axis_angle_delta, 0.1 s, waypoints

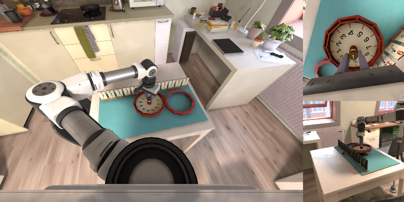R 662 13 864, 0 0 -100, 53 85 0, 27. Base. Head 0 54. Camera 243 0 1413, 59 0 -81, 0 -100 0

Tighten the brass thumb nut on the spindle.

position: 0.0 0.1 0.0; rotation: 0.02 -0.01 -1.00 1.1; gripper: 3.8
base: 0.0 0.0 0.0
head: -0.2 0.0
